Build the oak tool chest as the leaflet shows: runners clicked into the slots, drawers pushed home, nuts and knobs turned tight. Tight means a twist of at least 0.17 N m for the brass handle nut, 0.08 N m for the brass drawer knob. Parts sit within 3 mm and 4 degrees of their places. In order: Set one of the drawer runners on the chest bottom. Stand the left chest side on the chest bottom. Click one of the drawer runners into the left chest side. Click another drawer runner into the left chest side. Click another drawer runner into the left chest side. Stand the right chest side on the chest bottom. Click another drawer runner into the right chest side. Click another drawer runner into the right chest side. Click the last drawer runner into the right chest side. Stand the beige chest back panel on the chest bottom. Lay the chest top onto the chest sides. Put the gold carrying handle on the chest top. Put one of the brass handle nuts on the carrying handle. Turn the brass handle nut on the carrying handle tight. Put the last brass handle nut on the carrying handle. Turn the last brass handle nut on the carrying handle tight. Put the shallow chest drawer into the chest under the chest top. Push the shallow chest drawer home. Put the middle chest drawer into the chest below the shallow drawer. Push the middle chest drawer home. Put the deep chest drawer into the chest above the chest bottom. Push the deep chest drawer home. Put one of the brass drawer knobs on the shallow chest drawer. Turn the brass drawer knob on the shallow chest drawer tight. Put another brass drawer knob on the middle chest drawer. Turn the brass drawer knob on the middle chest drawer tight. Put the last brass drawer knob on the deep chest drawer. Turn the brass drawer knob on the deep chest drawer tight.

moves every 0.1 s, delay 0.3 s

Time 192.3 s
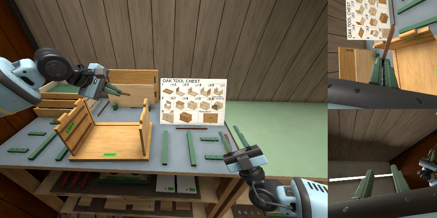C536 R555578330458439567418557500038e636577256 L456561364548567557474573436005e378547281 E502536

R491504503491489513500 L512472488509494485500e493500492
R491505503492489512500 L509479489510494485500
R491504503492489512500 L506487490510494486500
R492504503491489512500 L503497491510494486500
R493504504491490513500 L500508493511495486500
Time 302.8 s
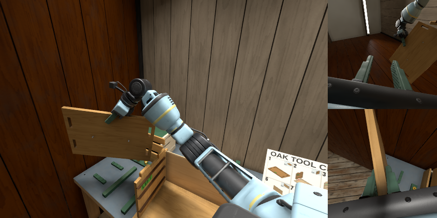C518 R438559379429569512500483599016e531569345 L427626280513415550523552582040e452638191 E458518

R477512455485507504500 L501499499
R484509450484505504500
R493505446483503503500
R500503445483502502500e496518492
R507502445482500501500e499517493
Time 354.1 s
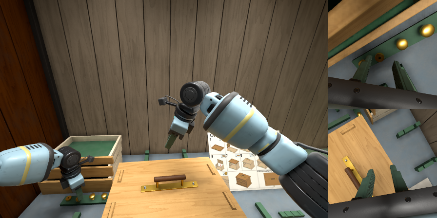C519 R507570354467592520524487596034e575552294 L401642358496600503576505436045e381555291 E510519

L498506501
L497510502500500500495
L496514502
L496517502500500500494
L497515502
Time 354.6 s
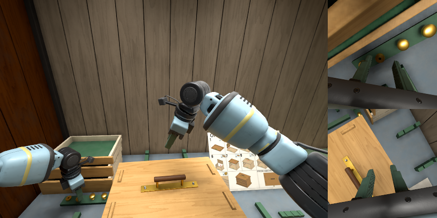C519 R507570354467592520524487596034e575552294 L401643359496600503576505436045e381555291 E510519

L499510501
L500505500
hold
hold
hold
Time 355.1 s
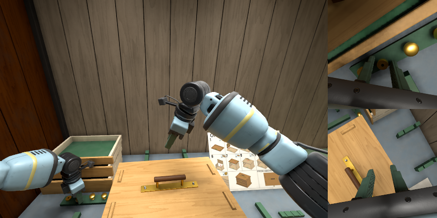C519 R507570354467592520524487596034e575552294 L399650359496600503576505436034e383559293 E510519

L500501500
L500503500
L500505500
L500505500
L500500500
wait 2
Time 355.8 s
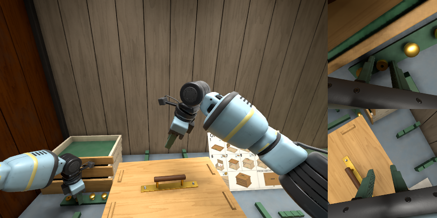C519 R507570354467592520524487596034e575552295 L400651359496600503576505436034e383560293 E510519

hold
hold
hold
L499499500
L499498499500500500466
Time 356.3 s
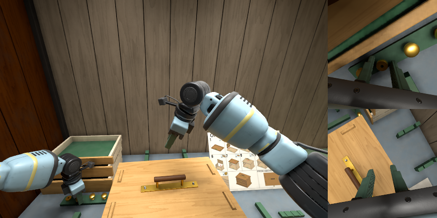C519 R507570354467592520524487596034e575552295 L400651359496600503576505436034e383560293 E510519

hold
hold
hold
hold
hold
R509491504501504502500 L500487500
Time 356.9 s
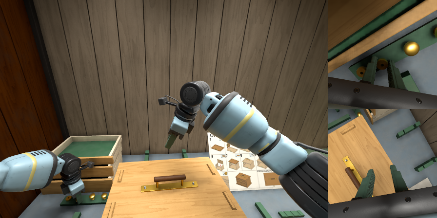C519 R507570354467592520524487596034e575552294 L399651359496600503576505436023e382559292 E510519

R518482509502508503500 L501474500500498500500
R527473512502511505500 L506466499502493500500
R532469514502512507500 L512466496503488501500
R534467516503513508500 L519462494503486501500e494482493
R534466517503514508500 L526459492502487500500e497480495
R534467516502513508500 L530459491502489500500
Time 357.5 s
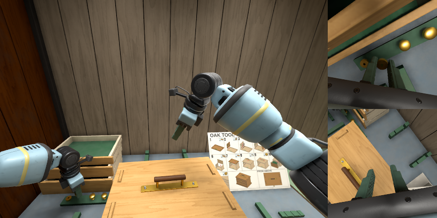C519 R516561358465590527537487592034e579550294 L401640359495600505581507441023e380556290 E510519

R533466516502513508500 L532460491502490500500
R533467516502513508500 L534462490501491500500
R533465516503513509500 L536463490500491500500
R534466516503512509500 L538464490500492499500e512481508
R534468516502512509500 L539465490501492499500e514480509
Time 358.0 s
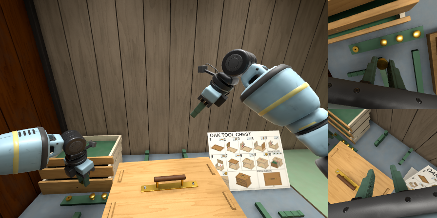C519 R534543368460582540561491579034e587543291 L417618355493599509592510461023e378546288 E510519

R528472513502510508500 L540467490501493499500e516482510
R520480510501507506500 L541470489500493499500e520482512
R510488505501504503500 L542471490500493499500
L544474490500493499500
L545476490500493499500
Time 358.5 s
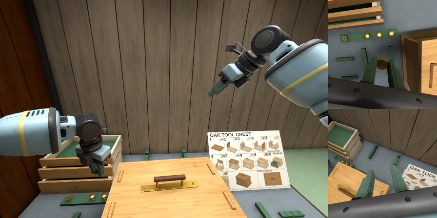C519 R551526375457574552577499564034e589533288 L438598349493599510597509476023e385537292 E510519

L546477490500493499500e531483513
L547479490500493499500e534482512
L549480490500494498500e536483511
L549485490499494498500e538486511
L550486491499493499500
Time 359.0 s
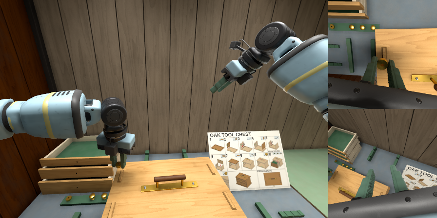C519 R552524376457573553578500562034e589532288 L463585344493599509599508489023e399528299 E510519

L551489491499493499500
L552490491500493498500
L551495491500493498500e545494505
L552498491499492498500e546496503
L552501491498491498500e546499501
